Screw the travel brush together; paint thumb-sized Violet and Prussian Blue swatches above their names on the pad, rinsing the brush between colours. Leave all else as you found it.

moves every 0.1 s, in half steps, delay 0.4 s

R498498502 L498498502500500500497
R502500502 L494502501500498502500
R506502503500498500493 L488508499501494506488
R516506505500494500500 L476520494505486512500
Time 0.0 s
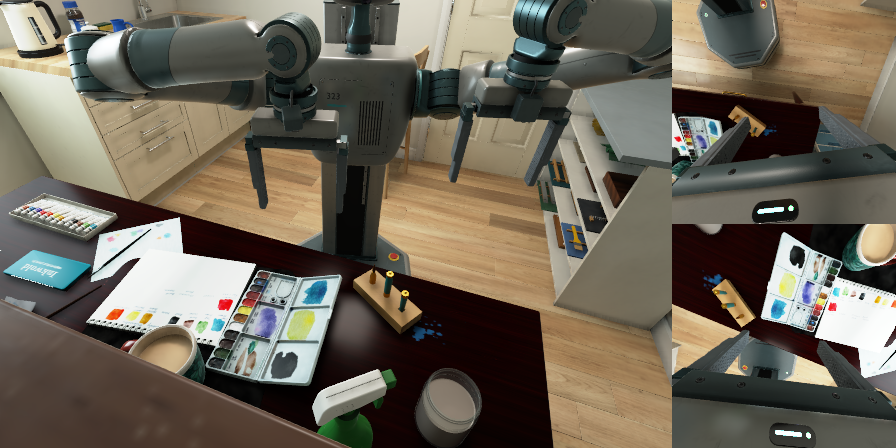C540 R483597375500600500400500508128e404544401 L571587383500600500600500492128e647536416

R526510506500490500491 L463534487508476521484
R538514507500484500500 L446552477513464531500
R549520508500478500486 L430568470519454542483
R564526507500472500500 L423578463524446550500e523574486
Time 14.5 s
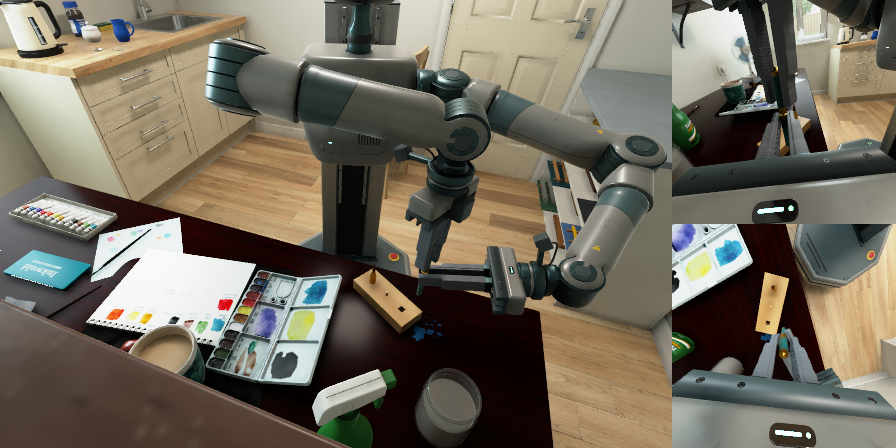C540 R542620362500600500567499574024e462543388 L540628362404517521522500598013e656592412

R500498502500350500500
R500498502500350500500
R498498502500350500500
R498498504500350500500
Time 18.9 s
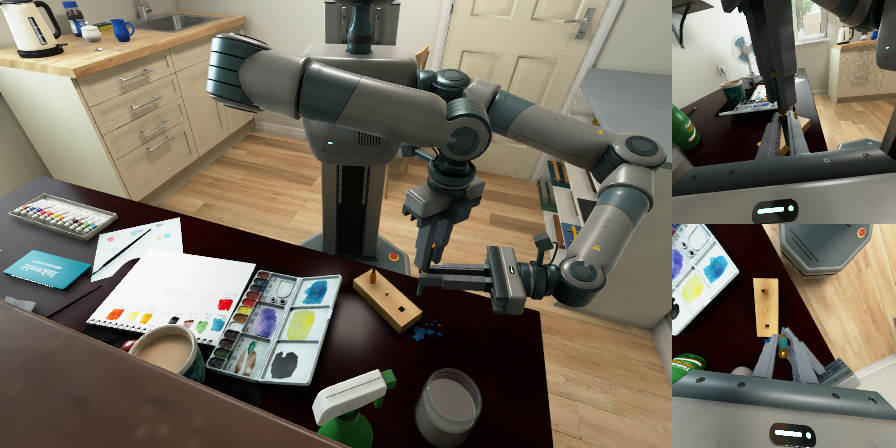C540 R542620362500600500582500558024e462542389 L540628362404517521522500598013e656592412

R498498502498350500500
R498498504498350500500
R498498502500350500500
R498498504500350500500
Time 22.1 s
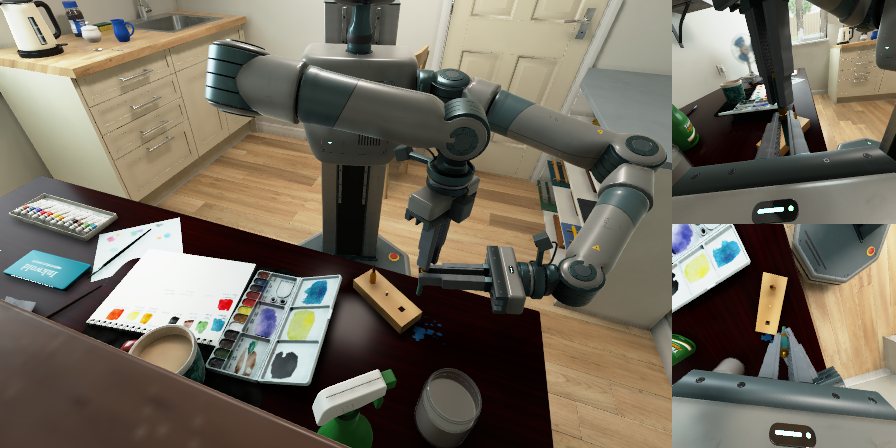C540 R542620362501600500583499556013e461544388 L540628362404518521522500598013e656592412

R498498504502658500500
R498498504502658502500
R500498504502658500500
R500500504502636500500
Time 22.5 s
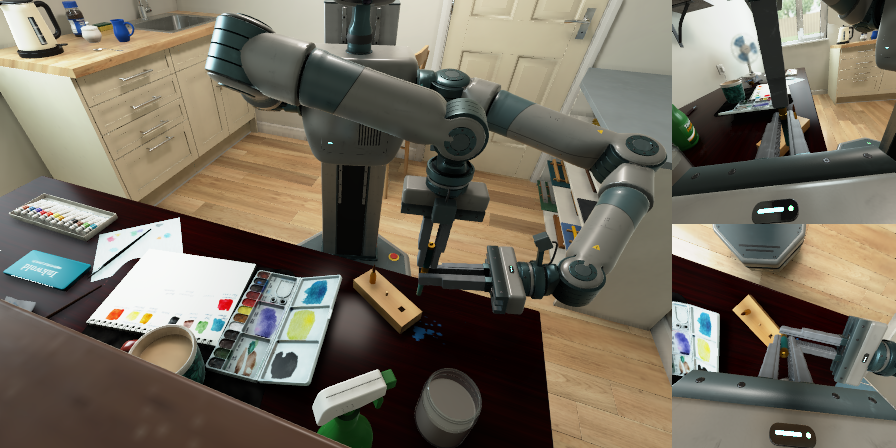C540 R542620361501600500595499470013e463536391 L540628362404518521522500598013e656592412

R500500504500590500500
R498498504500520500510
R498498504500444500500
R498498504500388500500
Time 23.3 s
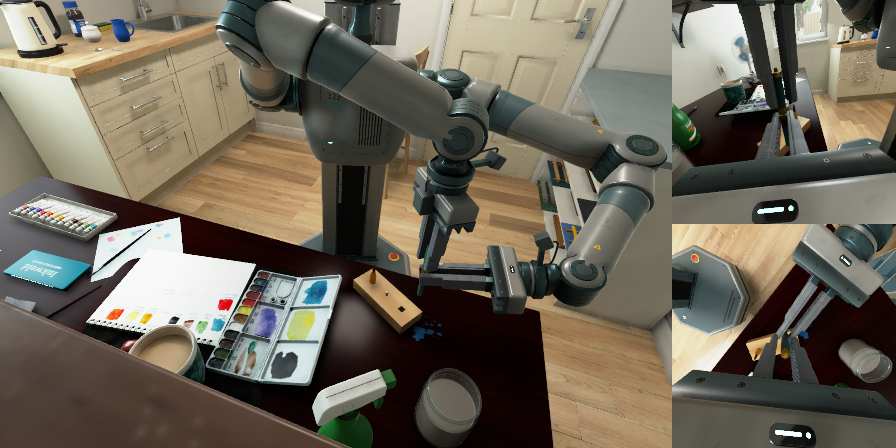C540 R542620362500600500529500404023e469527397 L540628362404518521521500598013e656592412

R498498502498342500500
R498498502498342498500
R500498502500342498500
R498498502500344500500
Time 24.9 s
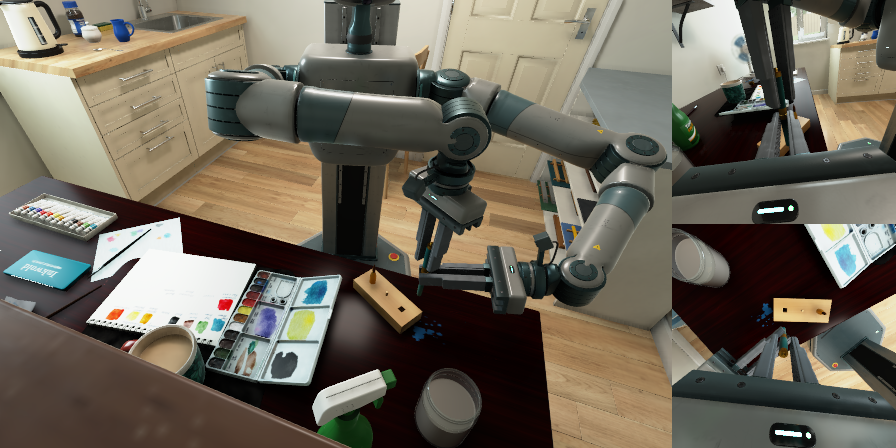C540 R542620362500600500441500581023e460553385 L540628362404518521522500598013e656592412

R498500504500388500500
R500498504500436500487
R500498504500512500500
R500498502500578500500e506488503
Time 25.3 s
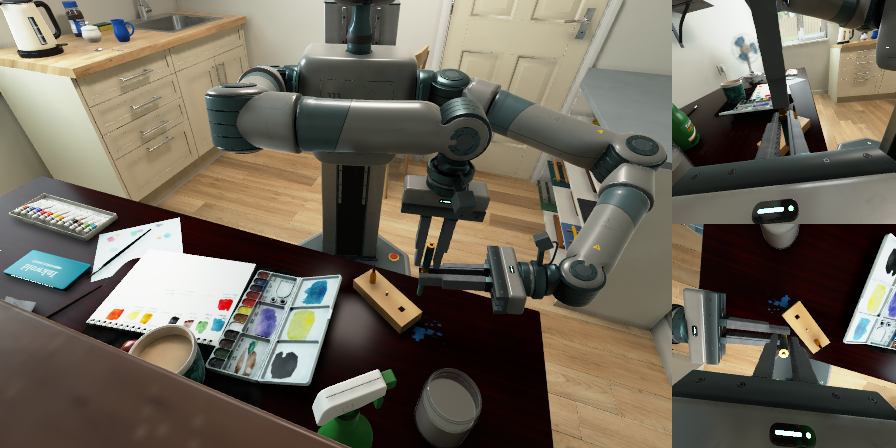C540 R542620361500600500400500509023e460557384 L540628362404518521522500598013e656592412

R498498502500622500500
R498498502500642500496
R498498502500648500505
R498498502500650500500e505474506
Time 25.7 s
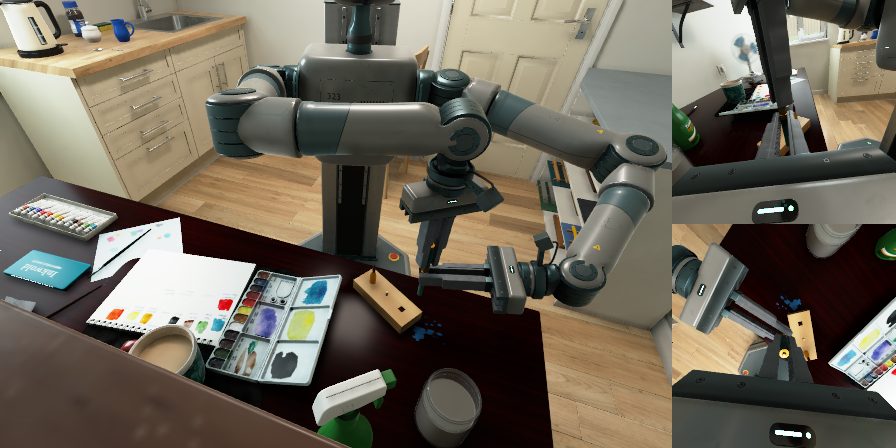C540 R542620362500600500402501479014e460559384 L540628362404518521522500598013e656592412

R498498502500652500500
R498498502500652502500
R498498504500652500500
R498498502502650500500
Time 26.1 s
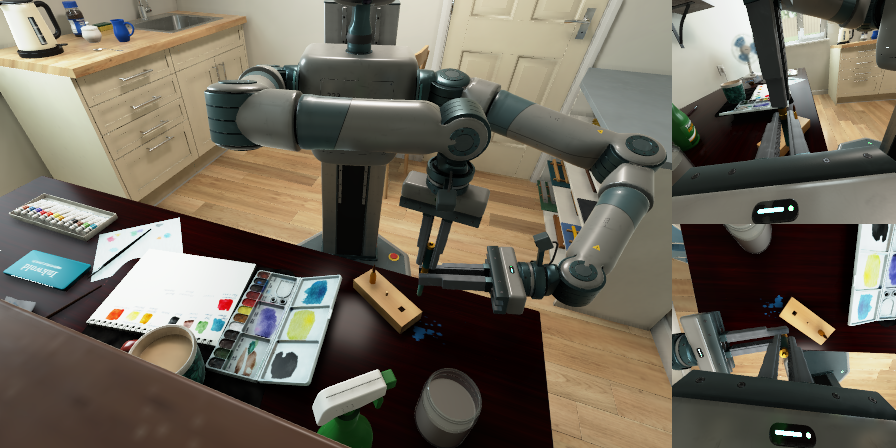C540 R542620362501600501416500554014e460556384 L540628362404517521522500598013e656592412

R498498504502650500500e509472509
R498498502502650500500
R498498504500652502500
R498498504500654500500
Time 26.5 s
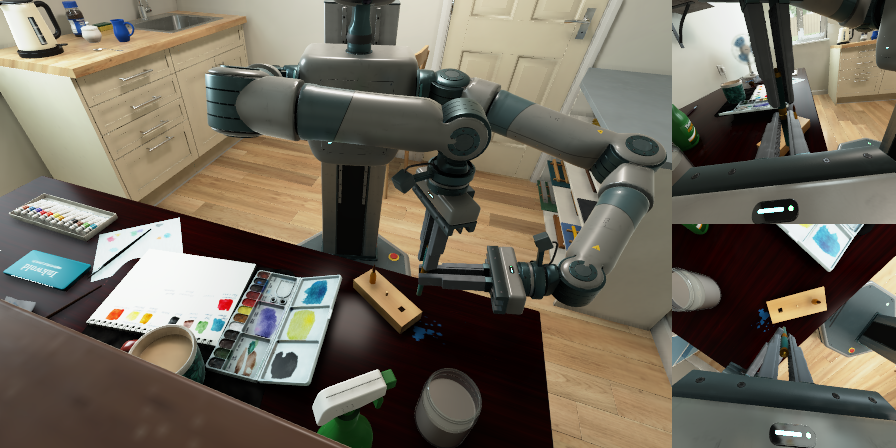C540 R542620362501600500476500597014e460551386 L540628362404517521522500598013e656592412

R498498504500656500500
R498498504502658500500e517462515
R498498502502658500500
R498498504502658500500
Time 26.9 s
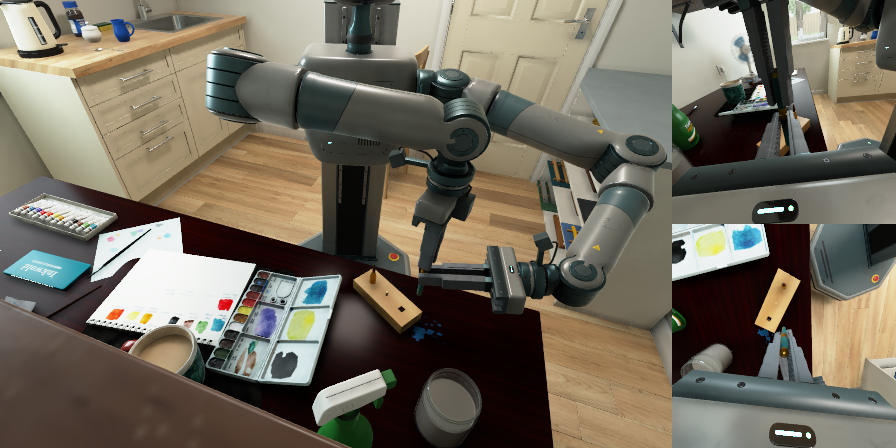C540 R542620361501600500566499575014e461546387 L540628362404518521522500598013e656592412

R498498504500658502500
R498498504500658502500
R498498502500658502500
R498498502502660502500
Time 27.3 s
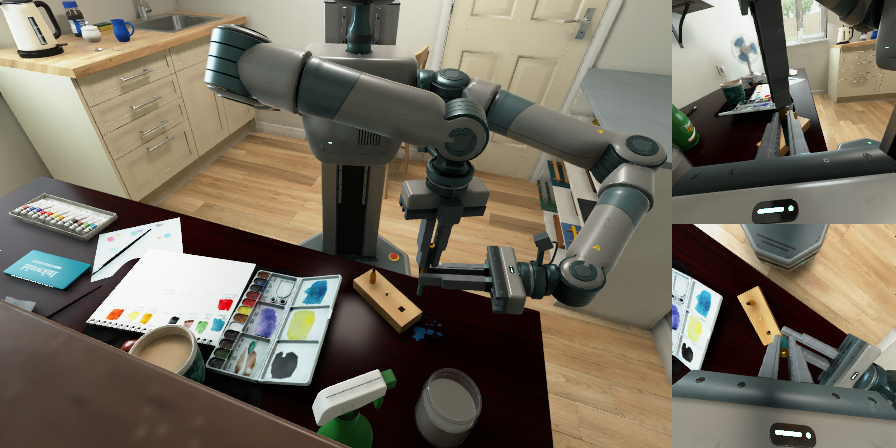C540 R542620362501600500600499507014e462540390 L540628362404517521522500598013e656592412

R496498502502644500500e532460527
R496498502500600500500
R496498502500552500500
hold
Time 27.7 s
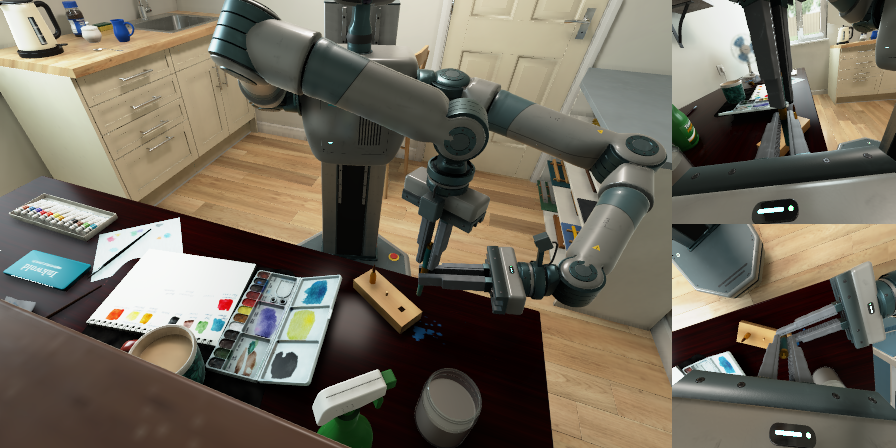C540 R543620362501600500560500420014e465532394 L540628362404518522522500598013e655592412

hold
hold
R498498504500500502520
hold
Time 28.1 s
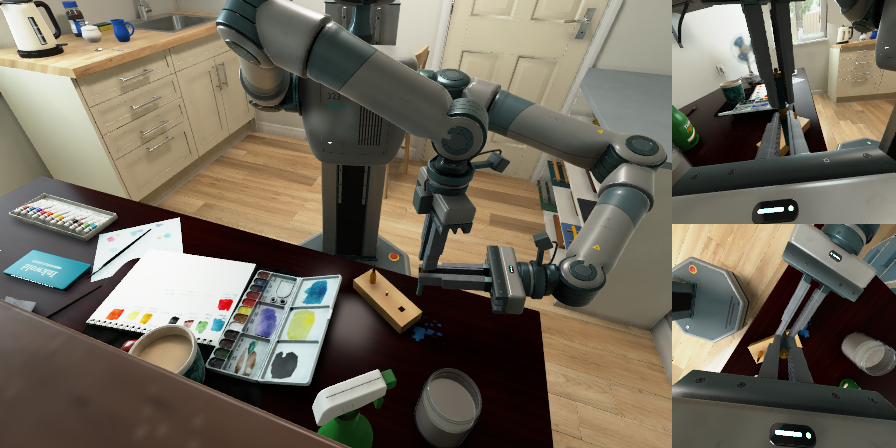C540 R543620362501600500510500401014e469526398 L540628362404518522522500598013e655592411

R498498504
hold
hold
R498488502500486500500
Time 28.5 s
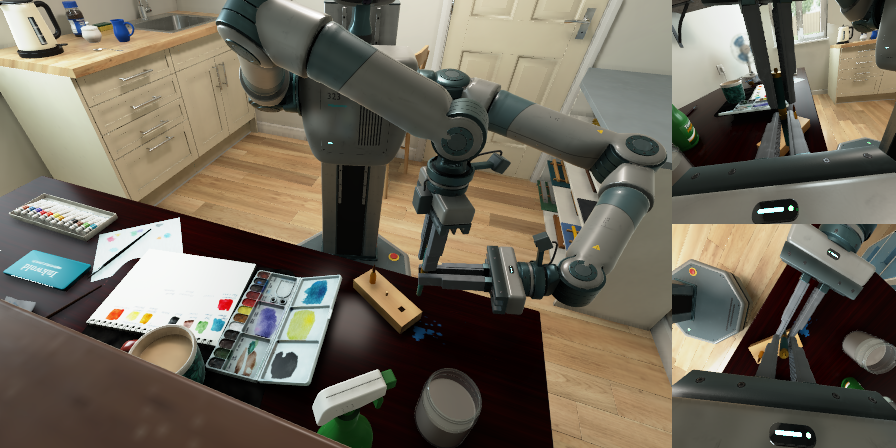C540 R542620362501600500509500400033e469526398 L540628362404518521522500598013e655592411

R498474502500468500500
R498450502500440500500
R498430502500412500500
R496416502500392500500
R492414503500382500500
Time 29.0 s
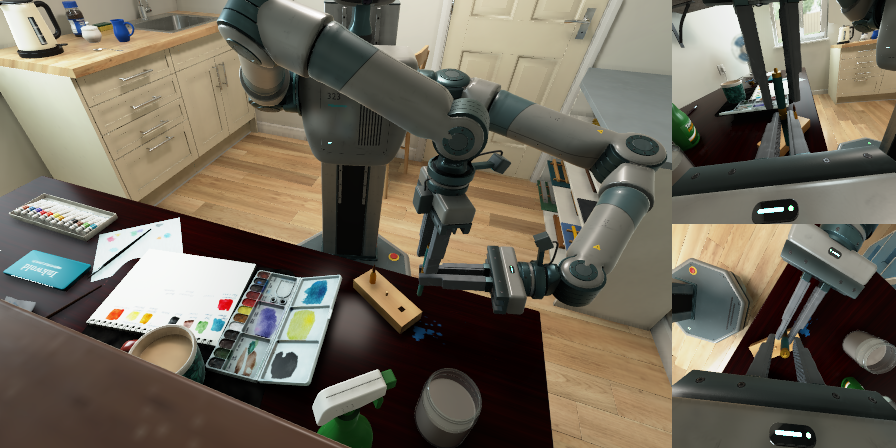C540 R542620362500600500510500401034e469526398 L540628362404518521521500598013e656592412

R481424510500374500500
R466442517500368498500
R452466526500362498500
R441486529500360500500
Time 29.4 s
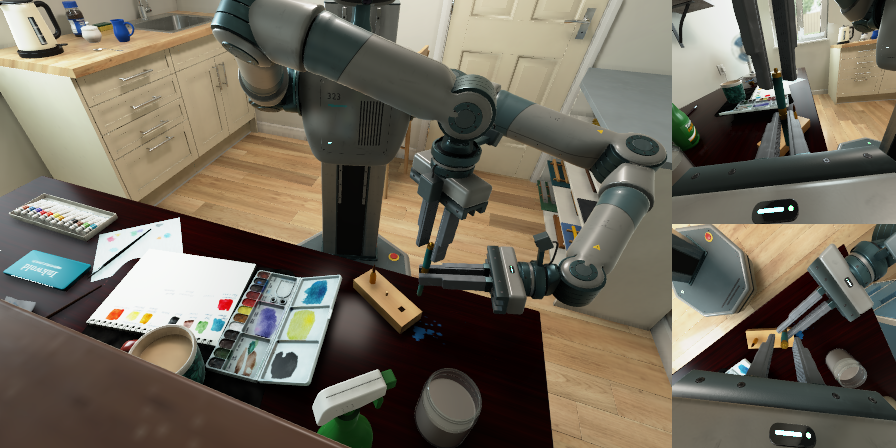C540 R542610362500600500550500414034e466526397 L540628362404518521522500598013e656592412

R439506531500358500500
R441522529500356500500
R447538528500354500500
R450552526500354500500
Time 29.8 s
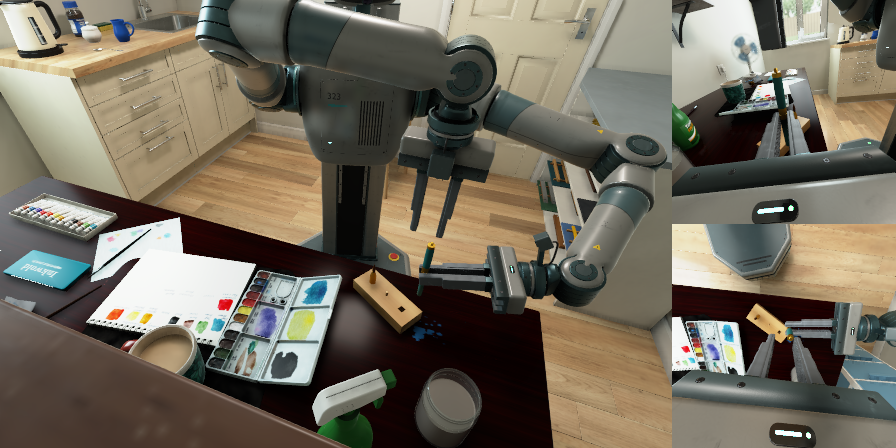C540 R538600364501600500595500470034e459527396 L540628362404518521522500598013e656592412

R456566524500356500500e448572473
R460578523500358500500e456578474
R466584519500368500500e464578477
R473582516500384500500
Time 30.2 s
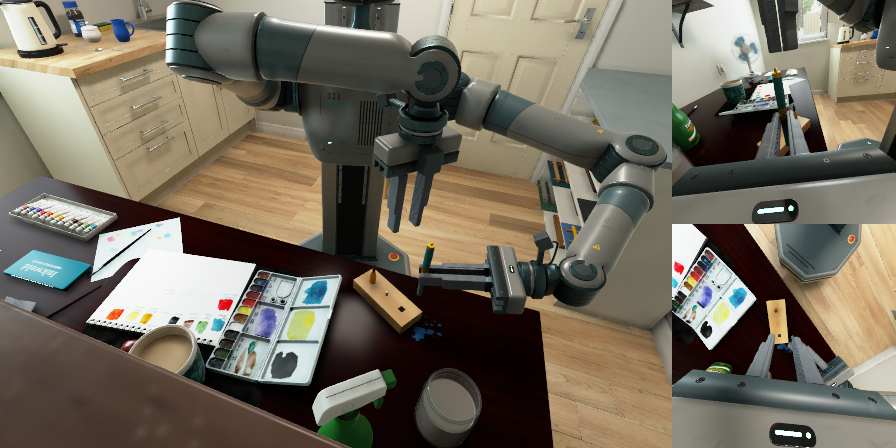C540 R529603368500600500587500549034e447534392 L540628362404518521522500598013e656592412

R481572512500406500500
R485558509500428500500
R491540507500450500500
R494526505500468500500
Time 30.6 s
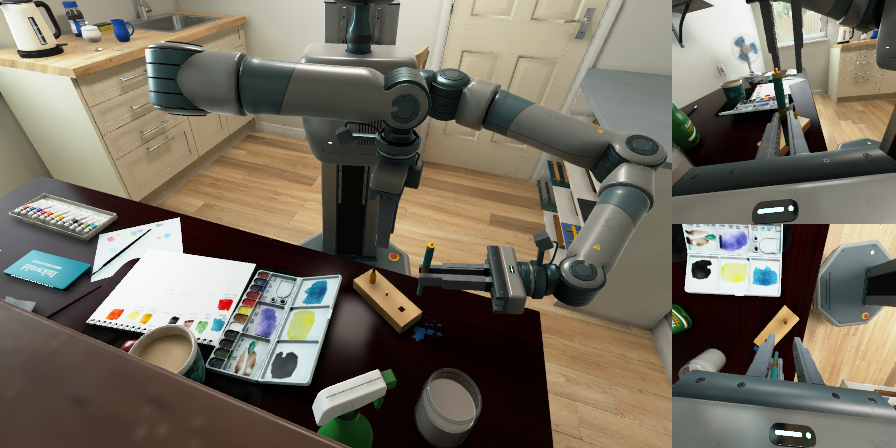C540 R522615372500600500526500597034e439546388 L540628362404518521522500598013e656592412

R496514504500482500500
hold
hold
hold
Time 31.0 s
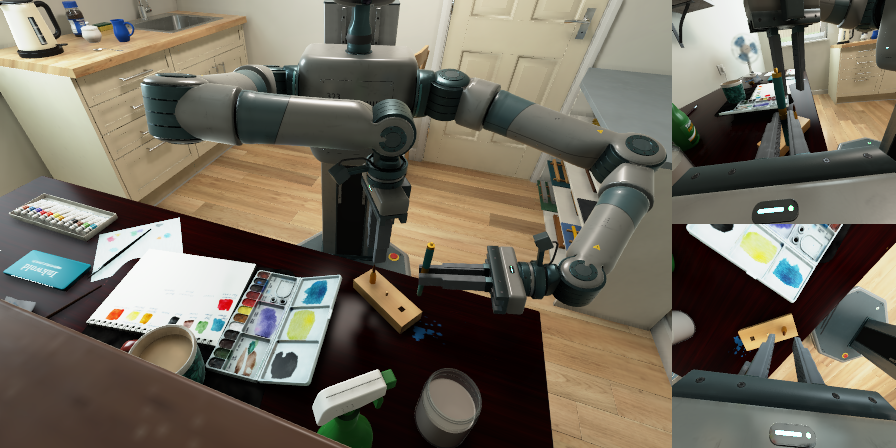C540 R520625373500600500479500598034e435555386 L540628362404518521522500598013e656592412

hold
R500508502
R500522502
R502548502498502500500
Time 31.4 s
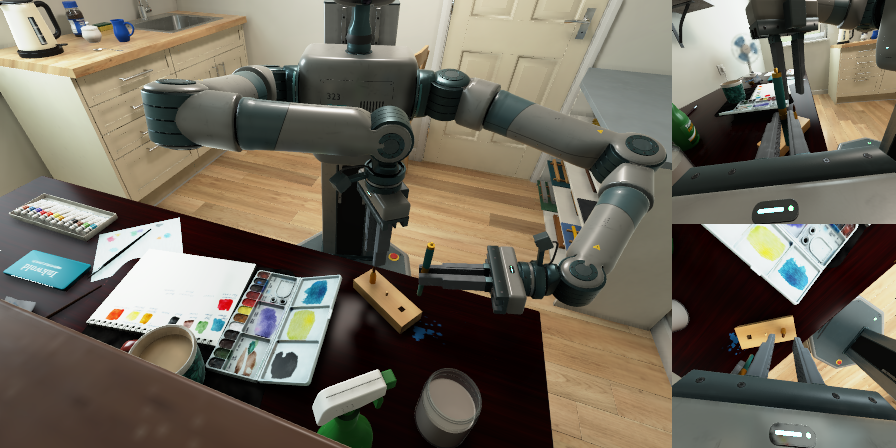C540 R519627373500600501471499596034e435557386 L540628362404518521522500598013e656592412

R502568500
R502580500
R500578502
R500562502
R498542502
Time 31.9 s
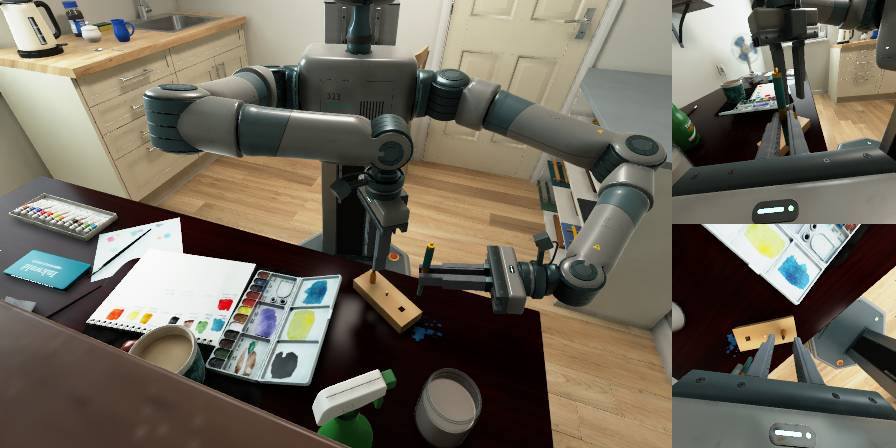C540 R519632373500600500472500596034e435559385 L540628362404518521522500598013e656592412

R500522502
hold
hold
R498498502500500498474
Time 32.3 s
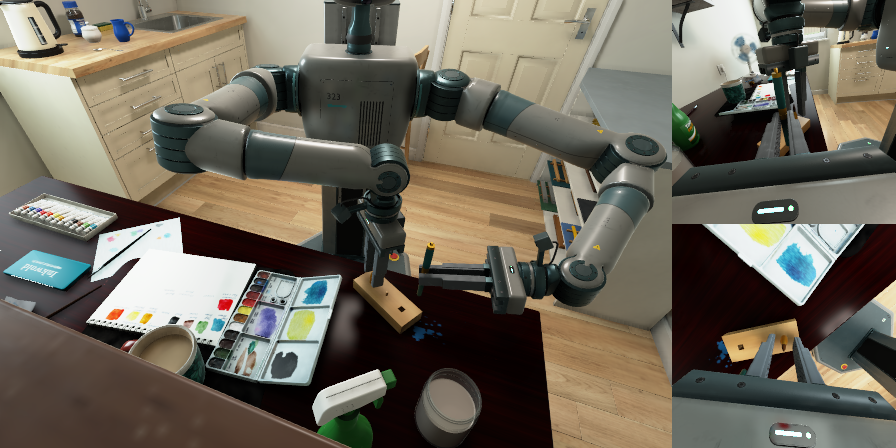C540 R520644373500600500472500596034e436566384 L540628362404518521522500598013e656592412

R498498502
hold
hold
hold
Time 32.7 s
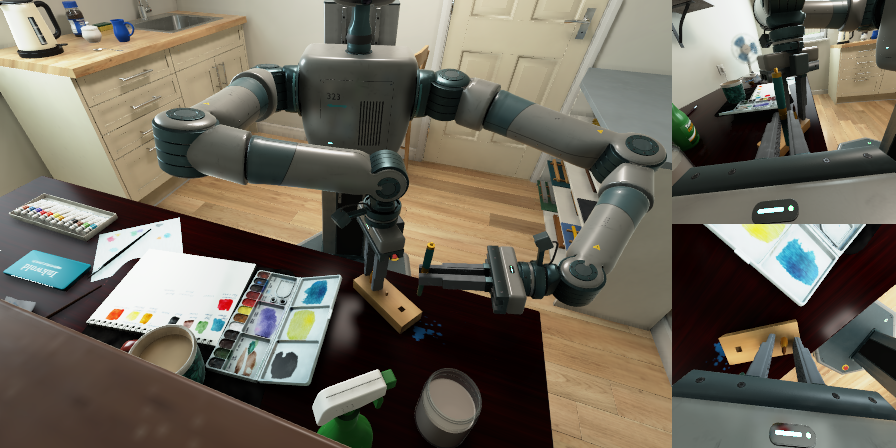C540 R520646373500600500472500596034e436568383 L540628362404518521522500598013e656592412

hold
R498488502
R500474502
R502446500e506462504
R508420497e516448505
R517394491
R527380486
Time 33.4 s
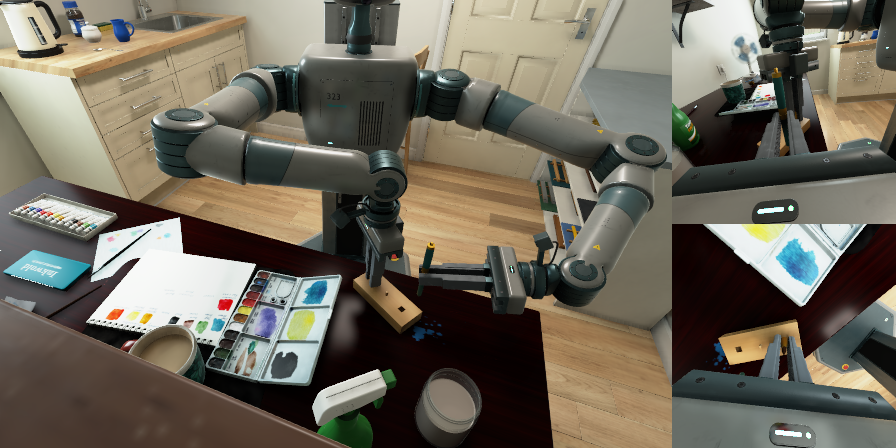C540 R520646373501600500472500596013e435568384 L540628362404518521522500598013e656592412

R536372483
R542370479
R544374480 L498498502
R546384478
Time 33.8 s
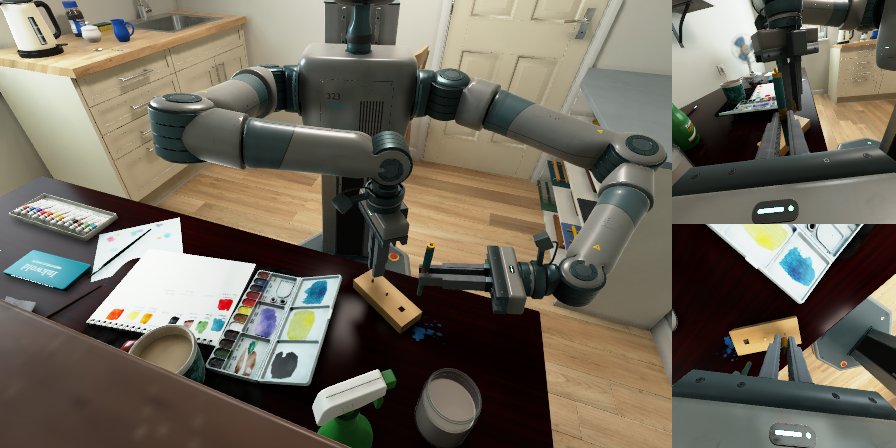C540 R521635372501600500472500596013e437561384 L540628362404518521522500598013e656592412

R550410476
R555438473
R555468473
R550486474
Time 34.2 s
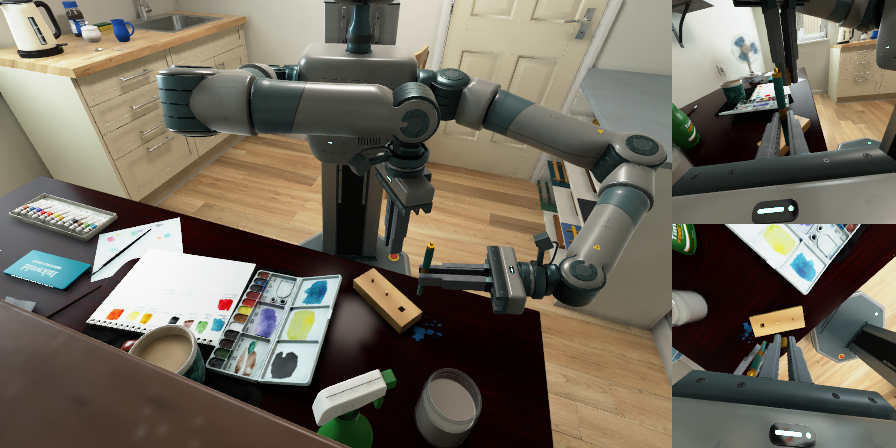C540 R528615369501600500472500596013e444550386 L540628362404518521522500598013e656592412

R538500481
R523506490
R510506495
R502504500
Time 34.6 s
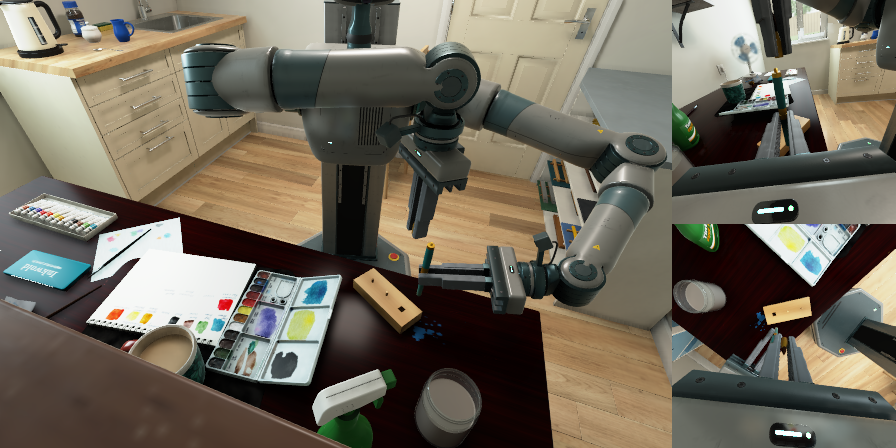C540 R536603364501600500472500596013e455544388 L540628362404518521522500598013e656592412

R500502502
hold
hold
hold
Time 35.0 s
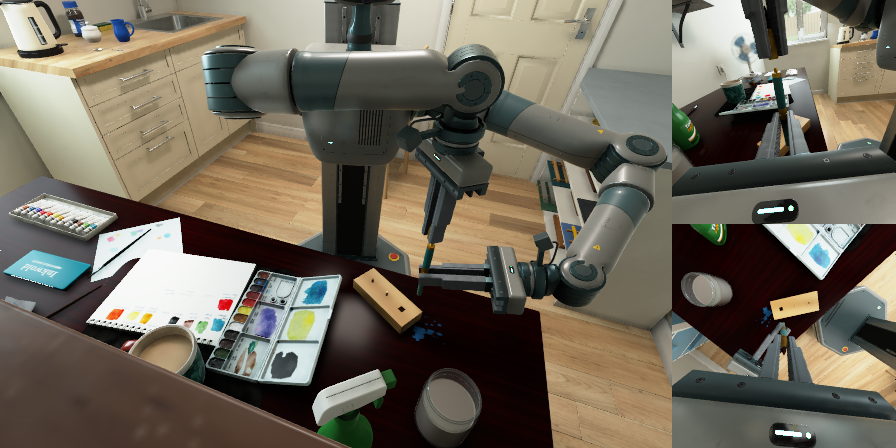C540 R542603361501600500472500596013e460545388 L540628362404518521522500598013e656592412

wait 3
R500500502
R500502502
R502504502
R502506504
R502508504
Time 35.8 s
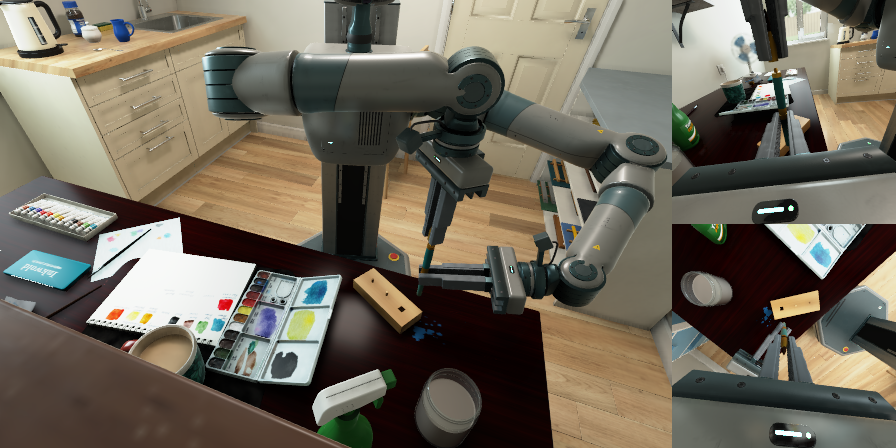C540 R542604361501600500472500596013e461545388 L540628362404518521522500598013e656592412

R500510504
R500510502
R498508502500508500500
R498504502500548500500
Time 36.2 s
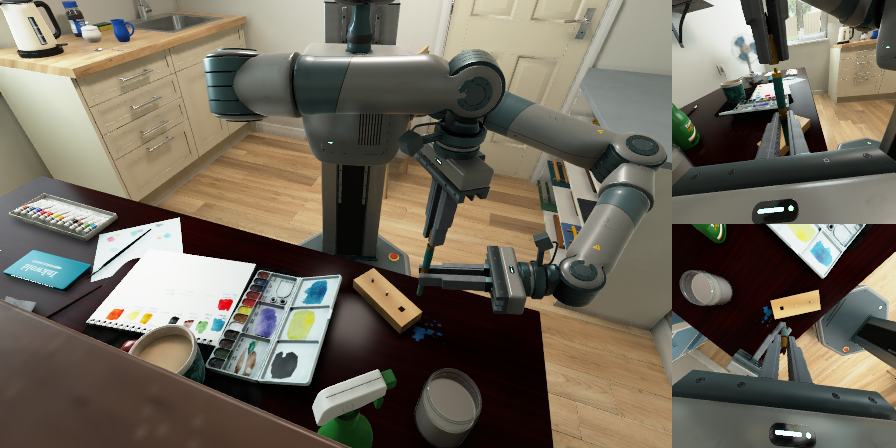C540 R542605361501600500472500596013e461546387 L540628362404518521522500598013e656592412

R498500502500592500500
R498498502500628500500e507472511
R498498502500642500500
R498498502500648500500
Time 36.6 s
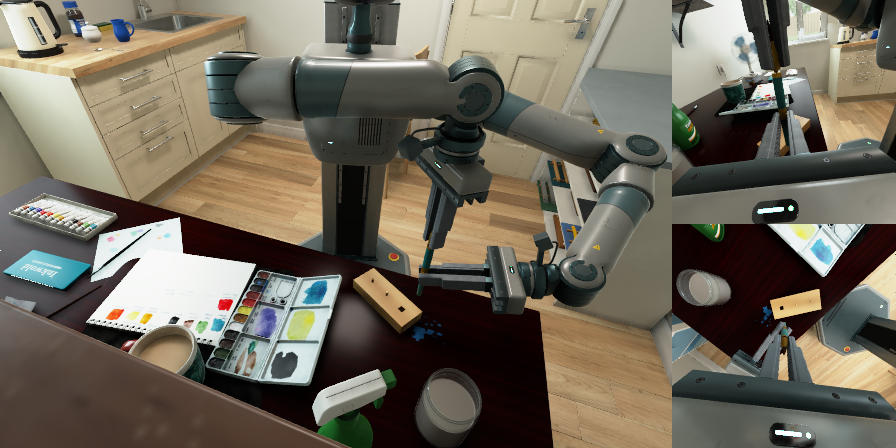C540 R543607361501600500475500597013e461547387 L540628362404518521522500598013e656592412

R498498502500648500500
R496500502500650498500
R496498502500650498500
R496498504500650498500e509464517
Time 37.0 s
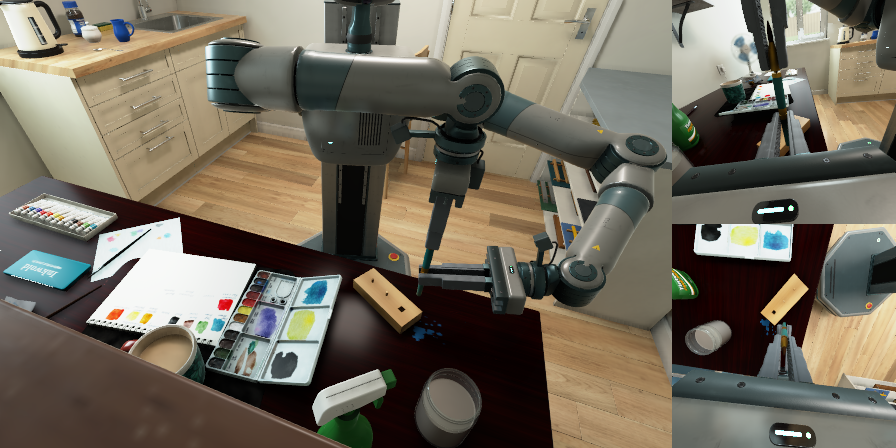C540 R543607361500600500542500591013e461543388 L540628362404518521522500598013e656592412

R498496504502650500500
R498496504502648500500
R498494504500648500500
R498494504500648500500
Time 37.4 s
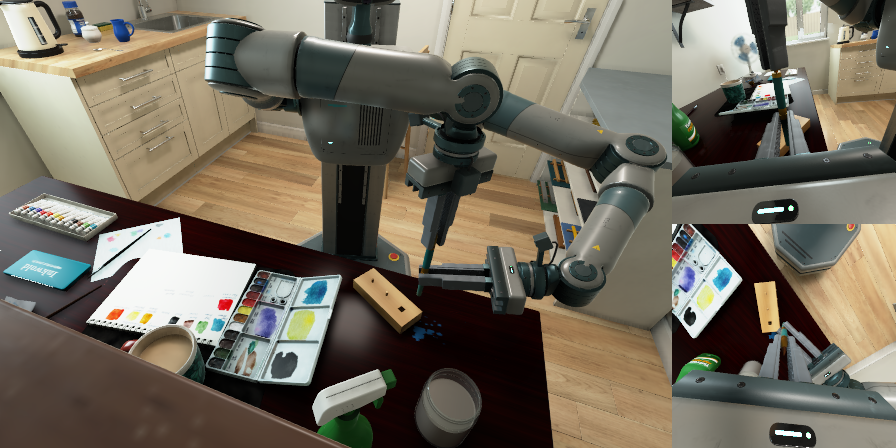C540 R542607361501600500596500529013e462538391 L540628362404518521522500598013e656592412

R498494504500650500500e522456528
R498494504500650500500
R498494504500642500500
R498494504500602500500
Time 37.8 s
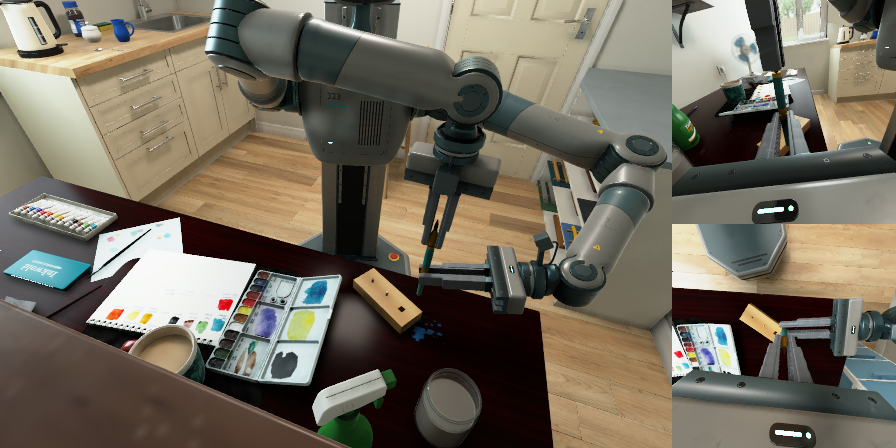C540 R542606361500600500585500448013e463531394 L540628362404518521522500598013e656592412

R498494502500558500500
hold
R498496502
hold
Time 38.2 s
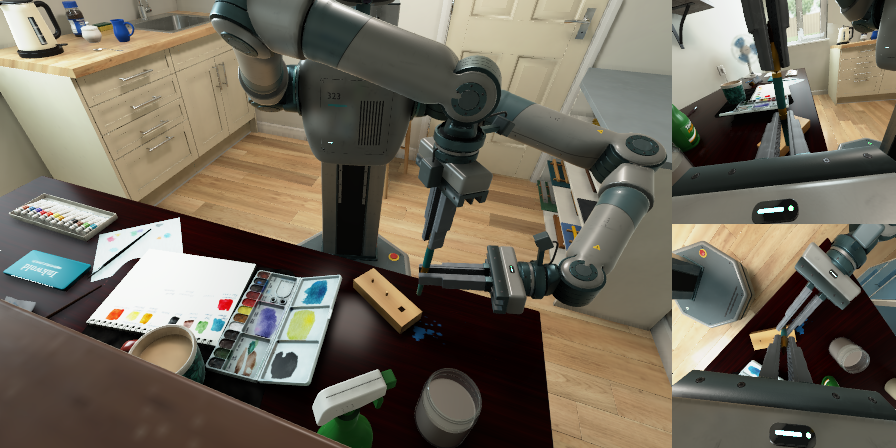C540 R542606362500600500519500402013e467523399 L540628362404517521522500598013e656592412

hold
R498498504500450500510
R500500502500400500500
R500502502500360500500
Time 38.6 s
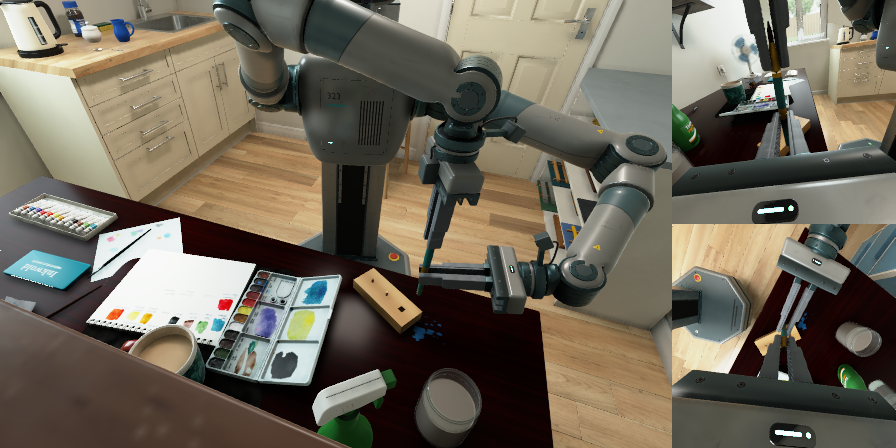C540 R542606361500600500503500400013e468521401 L540628362404517521522500598013e656592412

R498502500500348500500
R498500502500346500500
R498498502500344500500
R498498504498342500500
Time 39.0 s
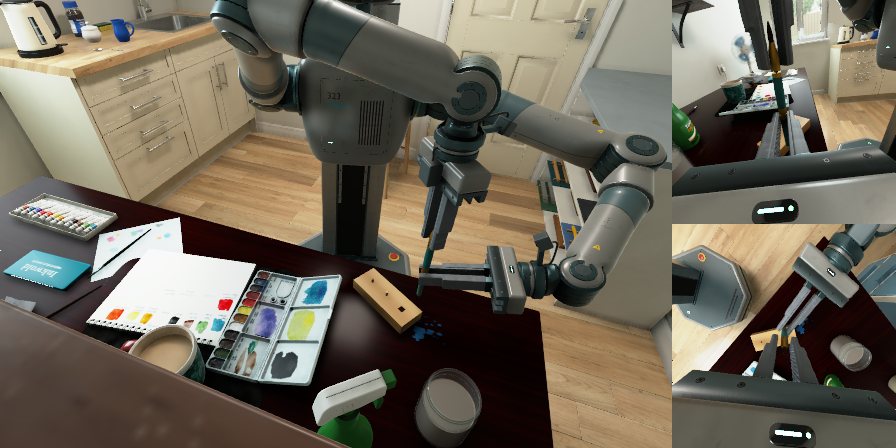C540 R542606362500600500534500406023e467523399 L540628362404518521521500598013e656592412

R498498502498342500500
R498498502498342500500
R498498502500344500500
R498498502500344500500e499538484
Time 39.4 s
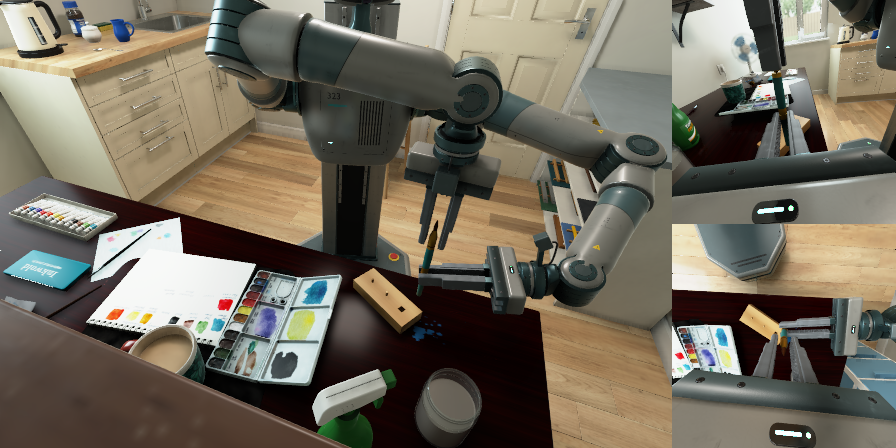C540 R542606361500600500594500466023e464531394 L540628362404518521522500598013e656592412

R498498502500344500500
R498498502498344500500
R500498502498348500500
R500500504498350502500
